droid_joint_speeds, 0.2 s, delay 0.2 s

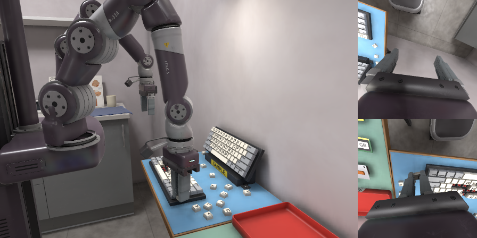R joints 33 30 7 134 -2 9 -40, 295 -342 50, 0 -1 -100, -16 99 0, 17. L joints -2 7 18 114 0 41 2, 382 177 178, 0 0 -100, 0 100 0, 94. Torso joints 691. Base. Camera 67 -816 369, 42 88 -22, 90 -44 -2

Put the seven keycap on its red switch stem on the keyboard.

[-0.87, 0.06, -0.02, -0.19, -0.06, 0.15, 1.33, 0.87, 0.00, 0.00, 0.00, 0.00, 0.00, 0.00, 0.00, 0.00, 0.000, 0.000, 0.000, 0.00]
